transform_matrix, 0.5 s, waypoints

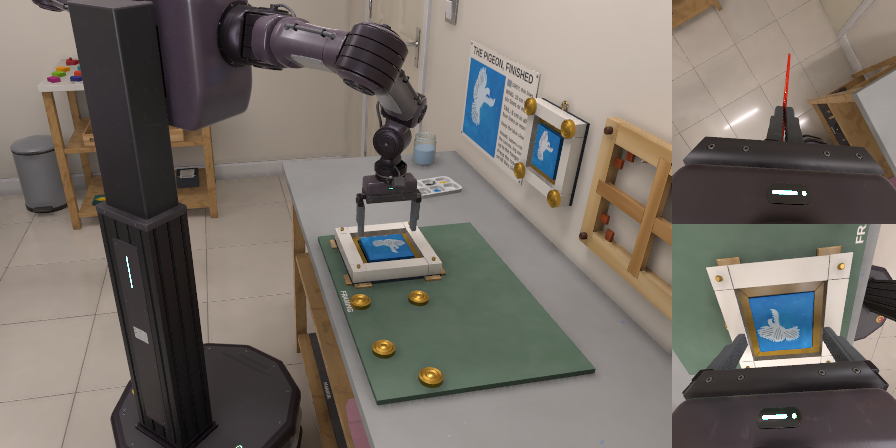R 206 -428 95, 0 0 -100, -71 71 0, 110. L 439 362 197, 41 8 -91, 18 -98 0, 3. Base. Camera -829 -968 725, 74 48 -47, 55 -83 1
right matrix: -0.706 -0.708 -0.001 0.206 -0.708 0.706 0.001 -0.428 0.000 0.001 -1.000 0.095; gripper: 0.110
left matrix: 0.893 0.177 0.414 0.439 0.160 -0.984 0.076 0.362 0.421 -0.002 -0.907 0.197; gripper: 0.003
base: 0.000 0.000 0.000

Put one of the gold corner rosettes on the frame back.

right matrix: -0.706 -0.708 -0.003 0.206 -0.708 0.706 0.001 -0.428 0.002 0.003 -1.000 0.094
left matrix: 0.893 0.177 0.414 0.439 0.161 -0.984 0.075 0.362 0.421 0.000 -0.907 0.197; gripper: 0.000
base: 0.000 0.000 -0.022
